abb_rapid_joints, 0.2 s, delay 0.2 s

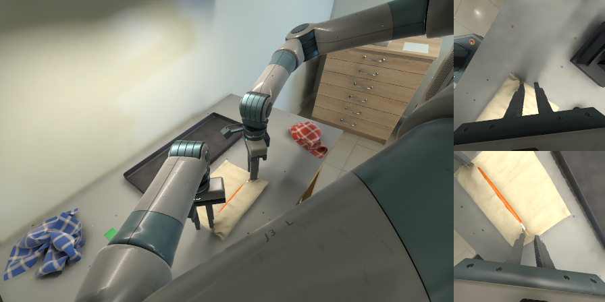R joints 71 4 -102 99 -112 80 54, 455 95 814, 0 0 -100, 71 -70 0, 26. L joints 54 61 -81 119 63 -78 14, 461 336 814, 0 0 -100, 70 71 0, 26. Torso joints 775. Base. Camera 194 531 1378, 48 -56 -67, -79 -61 -5
T_ROB_R: MoveAbsJ [71.0,3.9,-102.4,99.3,-111.5,80.1,54.0], vmax, fine, tool0;
T_ROB_R: g_MoveTo 26.2;
T_ROB_L: MoveAbsJ [54.2,61.2,-81.3,119.0,63.4,-78.3,14.5], vmax, fine, tool0;
T_ROB_L: g_MoveTo 26.0;
Set_torso [774.8];
Set_base [0.0,0.0,0.0];

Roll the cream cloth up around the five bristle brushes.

T_ROB_R: MoveAbsJ [74.2,4.9,-99.5,93.4,-106.9,80.3,46.0], vmax, fine, tool0;
T_ROB_L: MoveAbsJ [58.9,57.4,-79.0,112.6,68.3,-82.0,10.3], vmax, fine, tool0;
